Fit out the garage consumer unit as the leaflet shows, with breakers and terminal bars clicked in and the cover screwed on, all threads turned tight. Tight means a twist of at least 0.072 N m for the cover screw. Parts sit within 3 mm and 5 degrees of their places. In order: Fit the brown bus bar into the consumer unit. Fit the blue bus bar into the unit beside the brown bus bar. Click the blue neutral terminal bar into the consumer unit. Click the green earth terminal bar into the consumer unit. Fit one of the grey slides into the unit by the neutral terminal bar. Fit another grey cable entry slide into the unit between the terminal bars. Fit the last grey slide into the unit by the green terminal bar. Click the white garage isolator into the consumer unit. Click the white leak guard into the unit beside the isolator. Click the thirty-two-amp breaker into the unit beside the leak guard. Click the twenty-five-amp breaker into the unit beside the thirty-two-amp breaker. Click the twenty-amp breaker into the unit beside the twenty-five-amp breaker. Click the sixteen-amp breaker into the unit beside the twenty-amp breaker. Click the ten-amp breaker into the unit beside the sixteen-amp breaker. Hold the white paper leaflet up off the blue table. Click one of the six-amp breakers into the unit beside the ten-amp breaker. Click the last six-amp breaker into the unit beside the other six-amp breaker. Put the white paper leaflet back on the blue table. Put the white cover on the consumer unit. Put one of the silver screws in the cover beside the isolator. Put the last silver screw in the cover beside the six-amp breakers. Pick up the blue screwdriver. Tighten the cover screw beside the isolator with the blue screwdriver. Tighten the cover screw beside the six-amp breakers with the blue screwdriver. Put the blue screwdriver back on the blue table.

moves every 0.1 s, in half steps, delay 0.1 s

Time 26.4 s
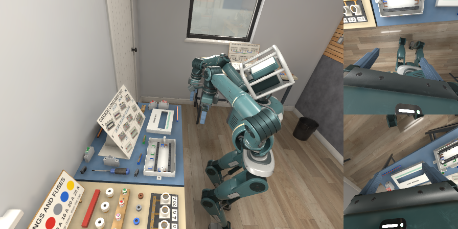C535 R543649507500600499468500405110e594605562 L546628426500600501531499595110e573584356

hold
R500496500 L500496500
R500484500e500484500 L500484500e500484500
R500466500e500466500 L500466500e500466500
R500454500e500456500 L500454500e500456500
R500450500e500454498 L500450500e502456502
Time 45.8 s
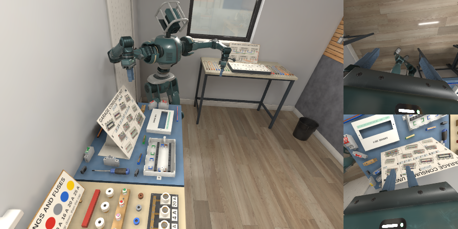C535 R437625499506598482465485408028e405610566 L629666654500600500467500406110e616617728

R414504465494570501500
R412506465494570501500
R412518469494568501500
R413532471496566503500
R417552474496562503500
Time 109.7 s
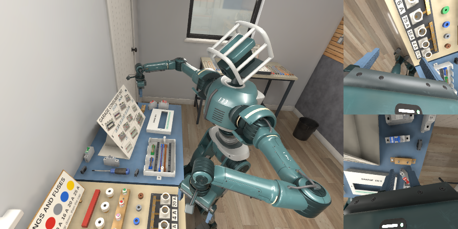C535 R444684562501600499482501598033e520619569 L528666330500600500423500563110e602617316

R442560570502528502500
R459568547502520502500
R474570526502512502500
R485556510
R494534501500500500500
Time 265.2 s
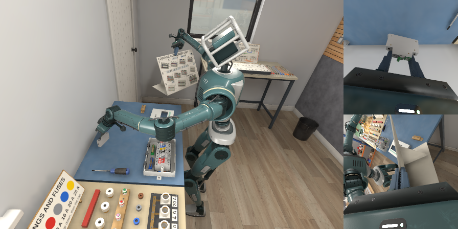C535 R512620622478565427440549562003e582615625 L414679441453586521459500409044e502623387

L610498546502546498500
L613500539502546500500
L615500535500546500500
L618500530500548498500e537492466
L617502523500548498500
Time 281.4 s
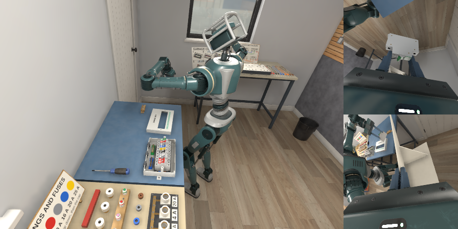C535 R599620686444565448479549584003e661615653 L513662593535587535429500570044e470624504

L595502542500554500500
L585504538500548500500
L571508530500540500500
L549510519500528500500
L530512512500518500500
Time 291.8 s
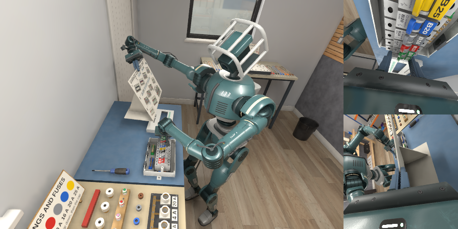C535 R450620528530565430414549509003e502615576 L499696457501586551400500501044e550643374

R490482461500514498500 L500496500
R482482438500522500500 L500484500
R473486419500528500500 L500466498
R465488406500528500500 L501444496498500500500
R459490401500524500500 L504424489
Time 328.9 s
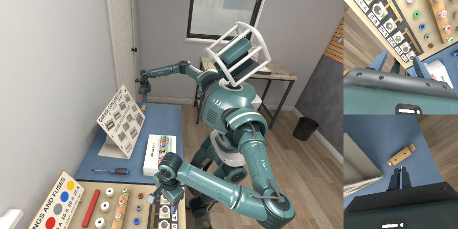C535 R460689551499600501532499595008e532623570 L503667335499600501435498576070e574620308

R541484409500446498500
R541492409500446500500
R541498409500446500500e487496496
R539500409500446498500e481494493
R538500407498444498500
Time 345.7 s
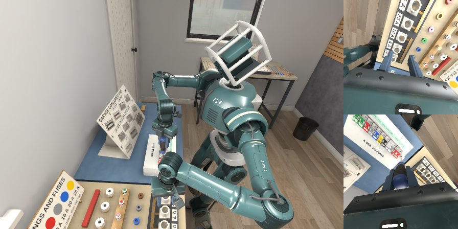C535 R498659401500600500582499443029e489608476 L503666335498600500401498483042e573622309

R502506500500546500500
R504506499500594500500
R504506497500612500500
R503506495500614500500
R503506495502614500500
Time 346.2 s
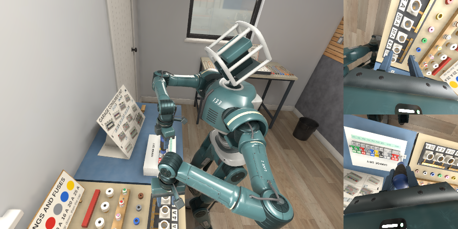C535 R499659401500600500519500402029e490607475 L503666335498600500401498483042e573622309

R501506496500612500500
R501506496500614500500
R499506496500614500500
R499506496500616500500
R497506496500614498500
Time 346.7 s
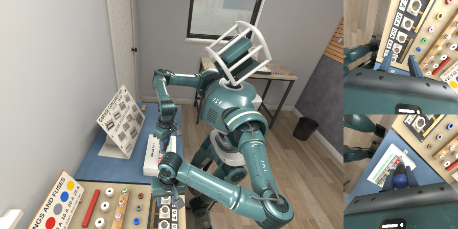C535 R499659399500600499423500437029e491604474 L503666334498600500401498483042e573622309

R497506496502614498500
R497506496502614500500
R498506498502612500500
R496506499500614500500
R496506501500614500500
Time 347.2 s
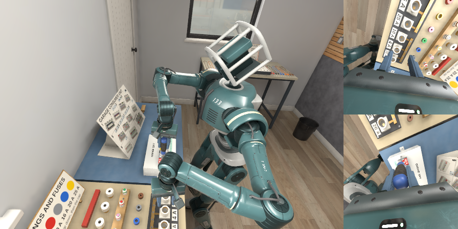C535 R498659399500600500407500538029e492601474 L503666335498600500401498483042e573622309

R496506501500614498500e504482501
R496506503500614498500
R498506502500612500500
R498506502500614500500
R499508504500614498500
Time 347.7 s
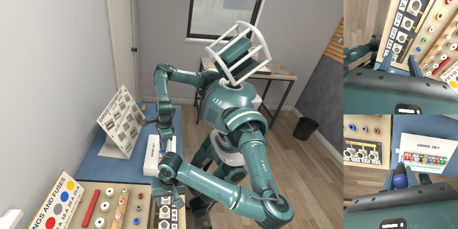C535 R497659399500600500488500599029e493596474 L503666335498600500401498483042e573622309

R501508504500614498500
R501506504500604500500
R502498502500564500500
R502490500500514498500
R502488498500458498500
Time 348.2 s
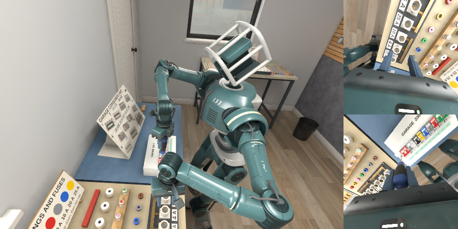C535 R497658400500600500554500584029e494592475 L503666334498600500401498483042e573622309

R499492496500412500500
R499498496500392500500
R501500494500388500500
R503500495500388500500
R504500497500388500500
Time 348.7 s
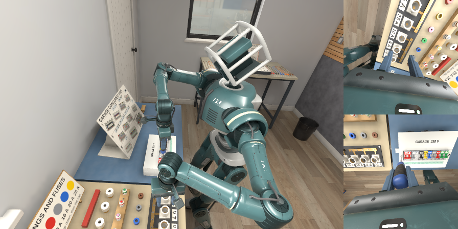C535 R498657399501600500452500588029e493597474 L503666334498600500401498483042e573622309

R504500497498388500500
R504500499498388500500
R504500501500388500500
R504500501500386500500
R504500501500388500500
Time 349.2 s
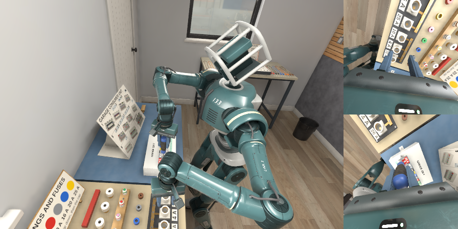C535 R499657399500600500400500500029e491602474 L503666334498600500401498483042e573622309

R504498501500388500500
R505500503500388500500
R503500504500388500500
R501500506500388500500
R501500506500388500500
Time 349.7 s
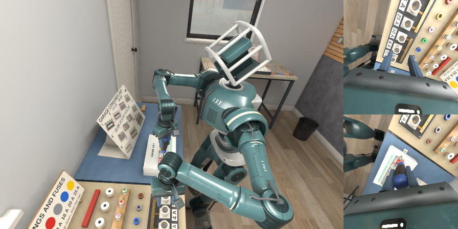C535 R499658400500600500443500418029e490605475 L503666334498600500401498483042e573622309

R499500504500388500500
R499500504500388500500
R499500504500386500500
R496498503500388500500
R496502503500388500500
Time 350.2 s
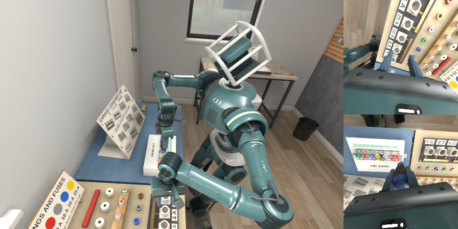C535 R499657401500600500554499416029e490608475 L503666334498600500401498483042e573622309

R496506503500394500500
R496510503500436500500
R498512500500478500500
R500510500
hold
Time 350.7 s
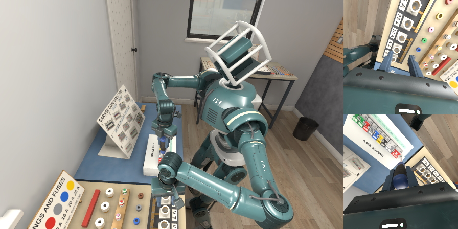C535 R498659401501600499582499443029e489610476 L503666335498600500401498483042e573622309

hold
R502506498502548500500
R504506497502596500500
R504506497500614500500
R504506497500614500500e502486500
R501506496500616500500
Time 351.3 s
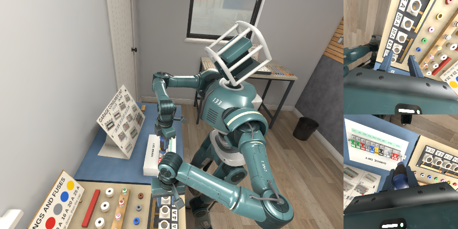C535 R499659401501600500519500402029e490608475 L503666335498600500401498483042e573622309

R501506496500614500500
R501506496500614500500
R499506496502614500500
R499506494502614500500
R499506496502616500500
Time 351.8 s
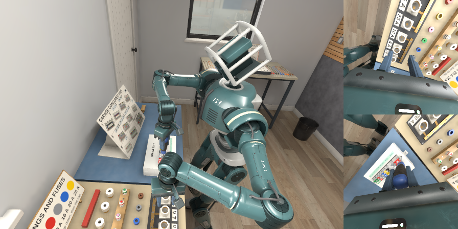C535 R499659399501600500430500428029e491605474 L503666334498600500401498483042e573622309

R497506496500616500500
R498506498500616500500
R496506499500614500500
R496506499502614500500
R496506499502616500500
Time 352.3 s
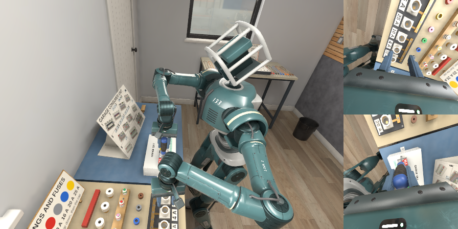C535 R498659399500600499404500527029e491602474 L503666334498600500401498483042e573622309

R496506501500616500500
R496506503500616500500
R496506503500614500500
R498506502500614500500
R499506504500614500500
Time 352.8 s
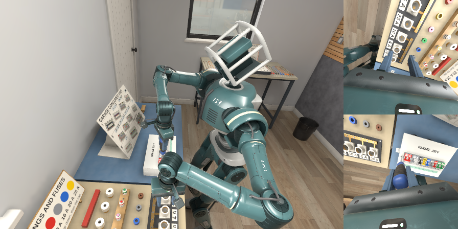C535 R497659399500600500478500598029e492598474 L503666335498600500401498483042e573622309

R499506504500614498500
R501506504500606498500
R502498502500566500500
R502488500500516500500
R499488496500458500500
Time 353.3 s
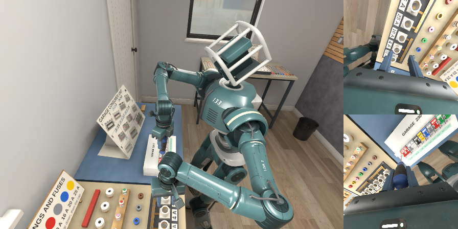C535 R497659400500600500555500583029e493594475 L503666334498600500401498483042e573622309

R499494496500412500500
R501500496500392500500
R501500496500388500500
R503500495500388500500
R504498497500388500500
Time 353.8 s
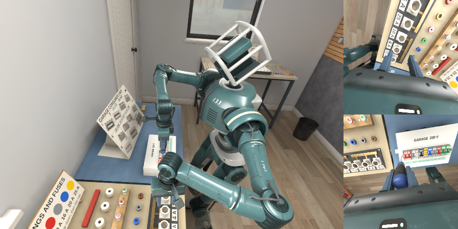C535 R497658399500600500472500596029e492599474 L503666334498600500401498483042e573622309

R504500497500388500500
R504500499500388500500
R504500499500388500500
R504500501498388500500
R504500501500386498500
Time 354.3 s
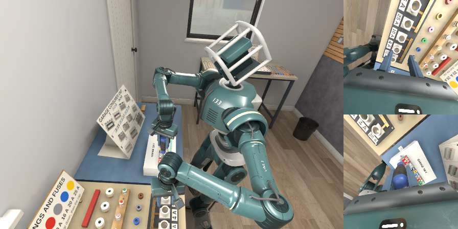C535 R499658399500600500401500511029e491603474 L503666334498600500401498483042e573622309

R505498503500388500500
R505500503500388500500
R503500504500388500500
R501500504500388500500
R501500504500388500500
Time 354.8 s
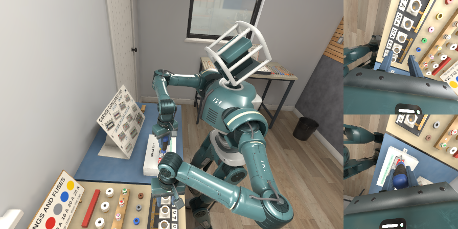C535 R499658399500600500434500425029e490606474 L503666334498600500401498483042e573622309

R501500506500388500500
R499500504500388500500
R497500505500388500500
R497500505500386500500
R496502503500386500500
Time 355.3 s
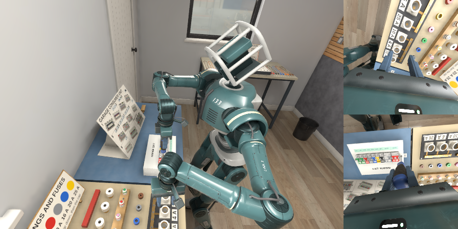C535 R499658401500600500535500406029e489609476 L503666334498600500401498483042e573622309

R496504501500396500500
R496510501500436500500
R500514500
hold
R500506500
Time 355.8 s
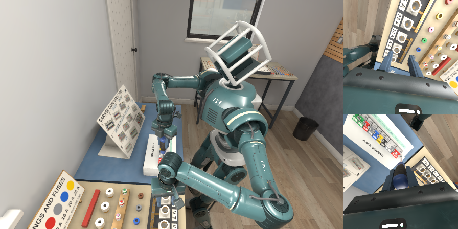C535 R498659401500600500582499443029e489611476 L503666335498600500401498483042e573622309

R500506500500500500500
hold
R500506500500508500500
R502506500500548500500
R504506497500592500500
R504506497500612500500
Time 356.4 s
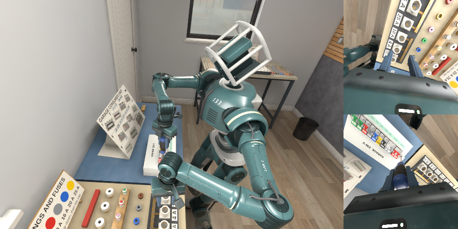C535 R499659401500600500558500418029e489610475 L503666335498600500401498483042e573622309

R503506495500614500500
R503506495500614500500
R501506496500614500500
R501506496500614500500
R499506496500614500500e502488500
